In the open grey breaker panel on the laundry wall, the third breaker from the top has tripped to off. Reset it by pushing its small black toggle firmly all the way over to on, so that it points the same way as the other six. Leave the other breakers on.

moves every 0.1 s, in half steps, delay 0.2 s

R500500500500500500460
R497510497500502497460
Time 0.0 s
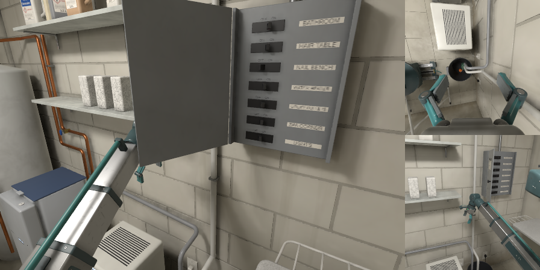C518 R446604447492595531552477582096e444562408

R495522493501504493460
R492542488504506484460
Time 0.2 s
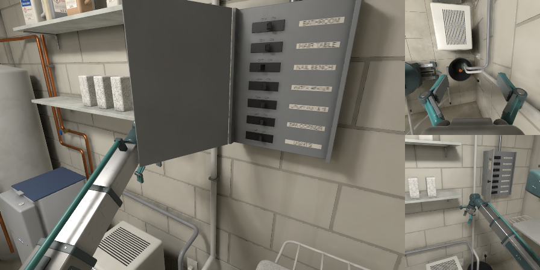C518 R446604447492595531552477582095e444562408

R489560482506510479460
R491576475507514471460
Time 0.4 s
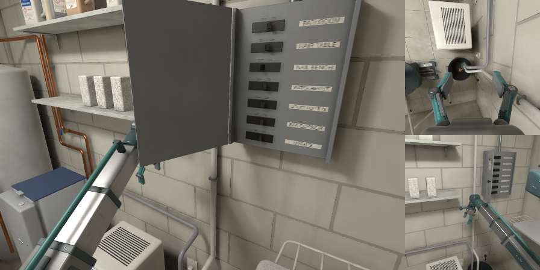C518 R445607446494595532553476582074e443563407

R496584469510516468460
R508588461514518464462
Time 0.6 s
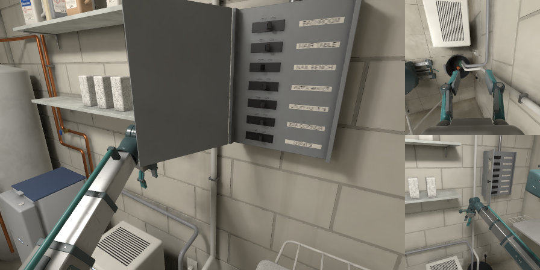C518 R445612445502594534553471580045e439568405

R521586454517520464500
R539578446521522465500
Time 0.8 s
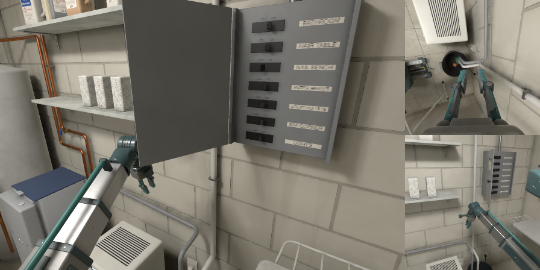C518 R444620442513593536554463576016e434575401

R561566440527524468500
R581548433532522475500
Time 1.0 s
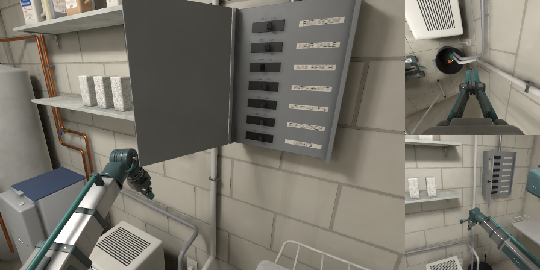C518 R446627438525588540554453570000e429584394

R598530427535520480500
R610510425535518489500
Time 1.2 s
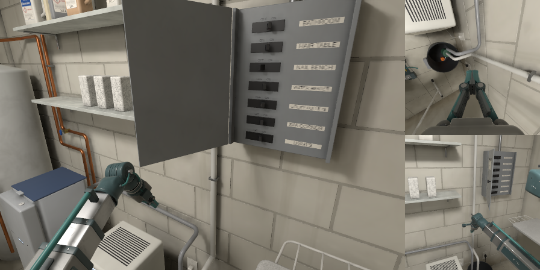C518 R452633433536582544554443562000e427592387

R616492425535518494500
R615476426533514500500
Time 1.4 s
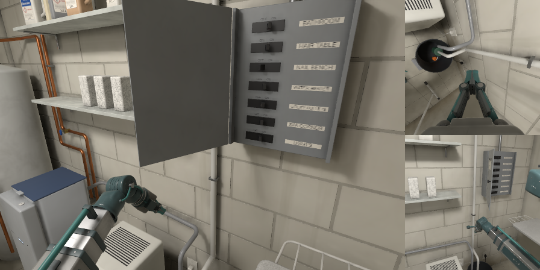C518 R461635427543575550554434553000e429599377

R612462429533512506500
R609448432532512510500
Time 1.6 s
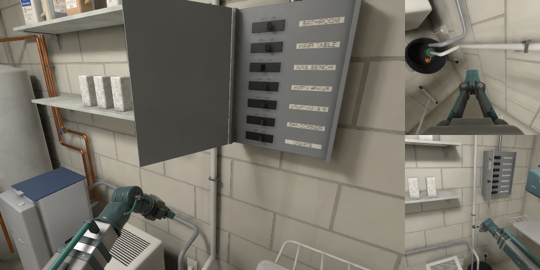C518 R471635420546569556556429543000e435602368

R607438435530512514500
R600426440530510517500
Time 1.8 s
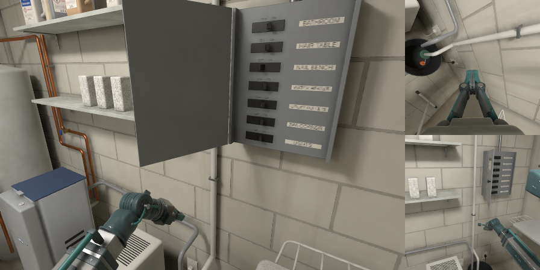C518 R480631414546565561558426534000e442602360

R593416444529510522500
R586404452526510525500
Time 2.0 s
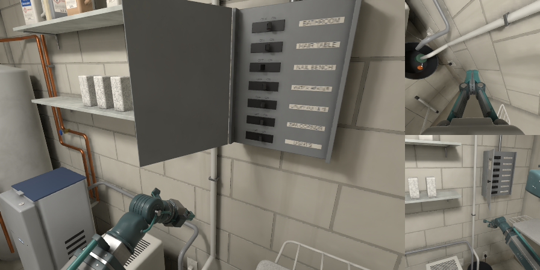C518 R490626409545561565563427525000e450600353

R578394460524512527500
R567384472521514530500
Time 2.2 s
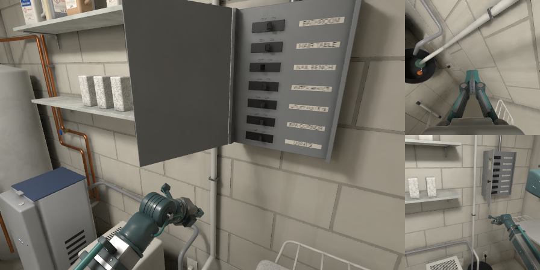C518 R498618404543558569569429517000e457596347

R557378482518514530500
R551372495515516531500
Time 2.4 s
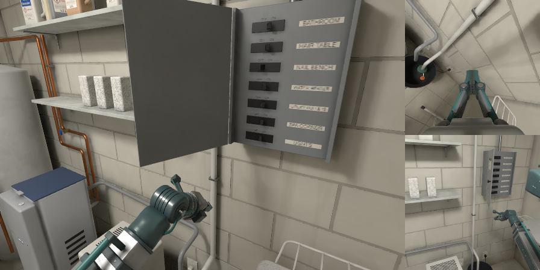C518 R504609400541557571575434510000e465589344

R544370505514516529500
R539368514512518528500
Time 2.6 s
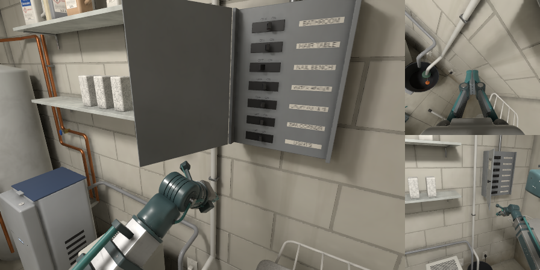C518 R509598399538557573581442503000e471580342

R535368521511518526500
R534368528511518526500
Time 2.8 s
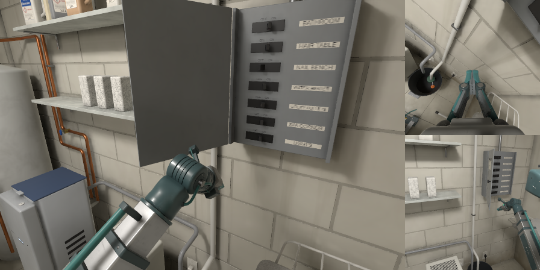C518 R513587400537558573586449497000e476570343

R531370534509520525500
R530370539511520524500
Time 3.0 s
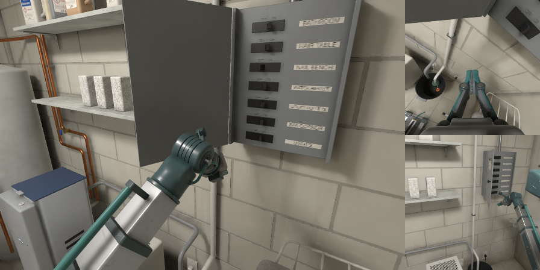C518 R516575401536558573590456491000e480559345

R528370540509522522500
R528370543511522521500
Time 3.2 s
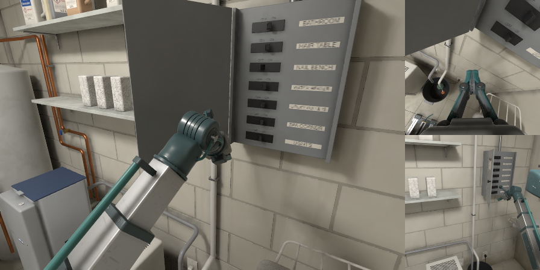C518 R519564404536559572592464484000e483548349

R530372544511524521500
R528378543512524519500
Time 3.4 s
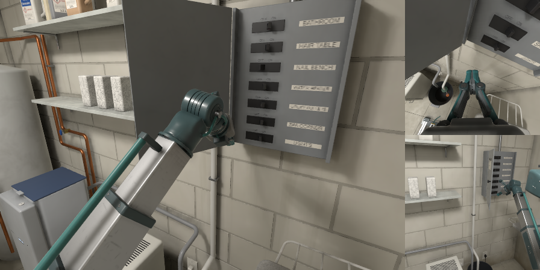C518 R521552408536559572593471477000e486538353

R527386541511522518500
R524402536510520515500
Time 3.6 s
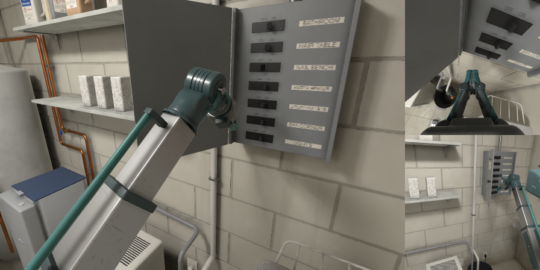C518 R524541412538559571593477470000e488527357

R521418530508516512500
R516438523507514510500
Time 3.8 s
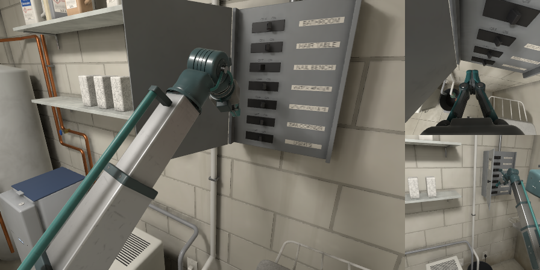C518 R526532415539559570591483463000e490517361

R512454517506510505500
R509472511504506504500
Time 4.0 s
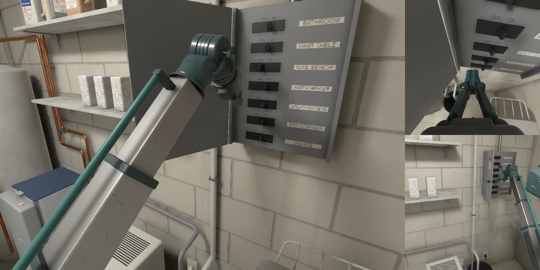C518 R528525418541559570590488458000e492510365

R505482507501504501500
R503490503
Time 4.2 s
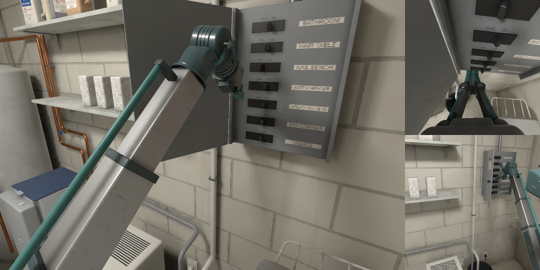C518 R529521419542559569589490455000e493506367

hold
hold
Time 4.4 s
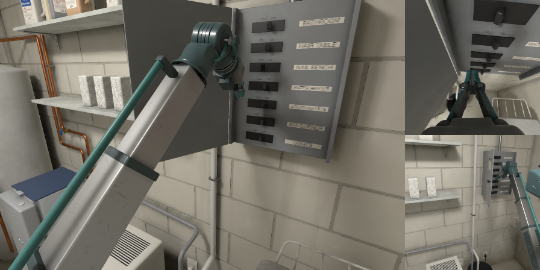C518 R529519420542559569588491454000e493504368

hold
hold
R500496500
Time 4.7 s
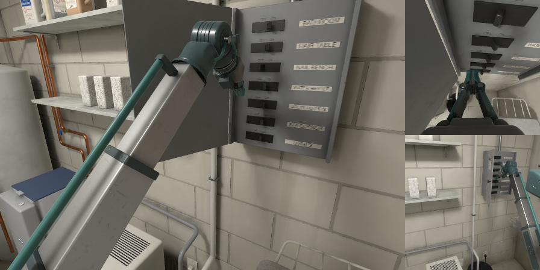C518 R529519420542559569588491454000e493503368

R500486500e500486500
R500470500e500470500
R500452500e500452500
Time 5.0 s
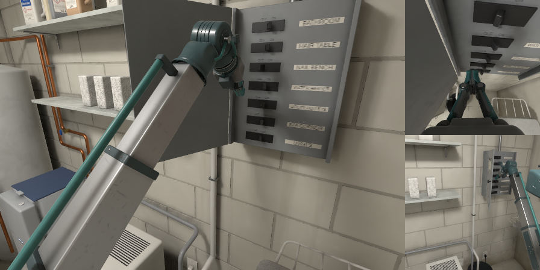C518 R529519420542559569588491454000e493503368

R500438500e500438500
R500436500e500436500
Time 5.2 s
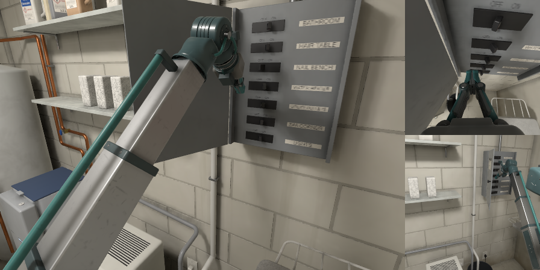C518 R529516420542559569588491454000e493501368

R500442500e501442501
R500446500e500446500
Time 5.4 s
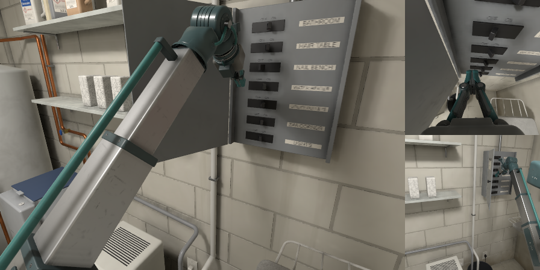C518 R529510420542559569588491454000e493496368

R500446500e500446500
R500442500e500442500
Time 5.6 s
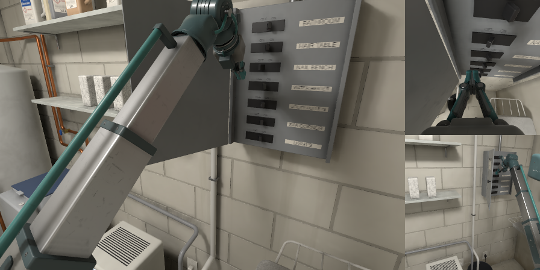C518 R529505420542559569588491454000e493491368

R500444500e500444500
R500446500e500446500
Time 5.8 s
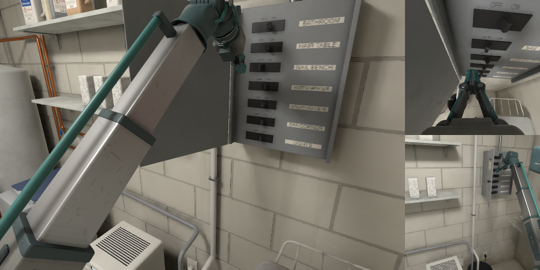C518 R529500420542559569588491454000e493486368

R500452500e500452500
R500460500e501460499
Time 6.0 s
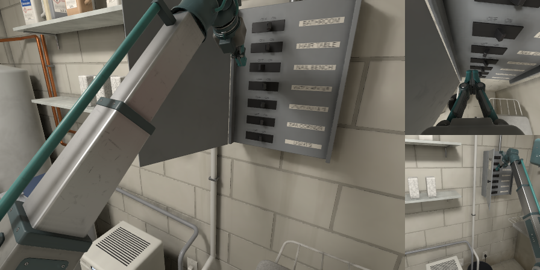C518 R529495420542559569588491454000e493481368

Re500476500
hold
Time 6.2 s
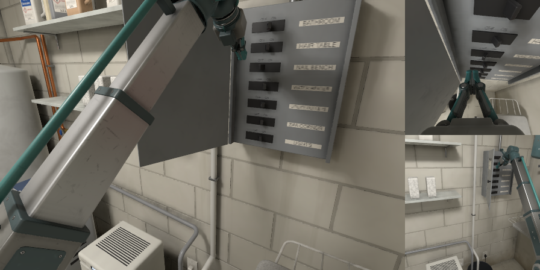C518 R529491420542559569588491454000e493476368

R500498500
hold
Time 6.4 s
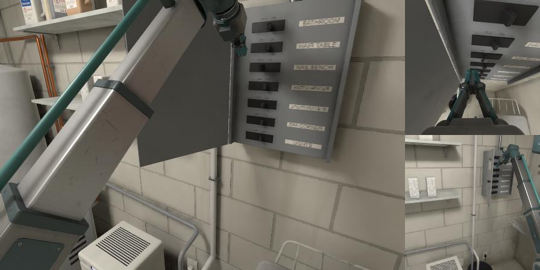C518 R529489420542559569588491454000e493474368

hold
R512512514
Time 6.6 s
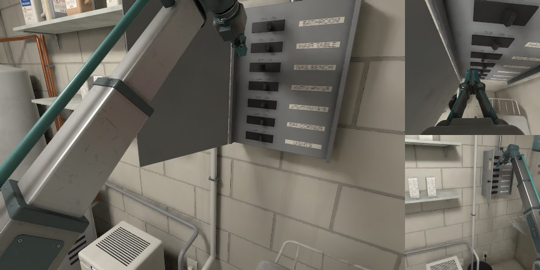C518 R529489420542559569588491454000e493474368

R525528529
R540548548
R546556556
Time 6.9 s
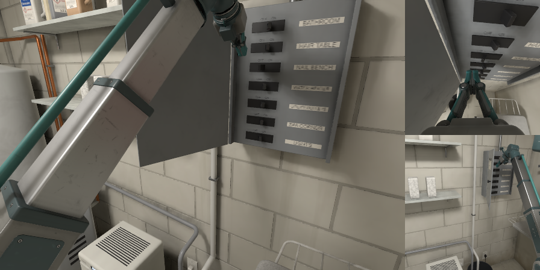C518 R529490420542559569588491454000e493474368

R542550552
R534538543
